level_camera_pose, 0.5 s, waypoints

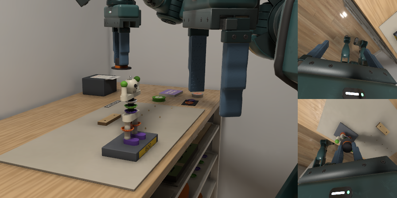R -65 85 751, -1 100 0, -42 0 91, 28. L 74 80 367, 0 100 0, -14 0 99, 110. Base. Camera 1165, 0 24 97, 100 0 0
R484521438499600500458500591028 L518520342500600500486500599110 B500500500

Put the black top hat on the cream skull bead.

R485521437499600500457500590018
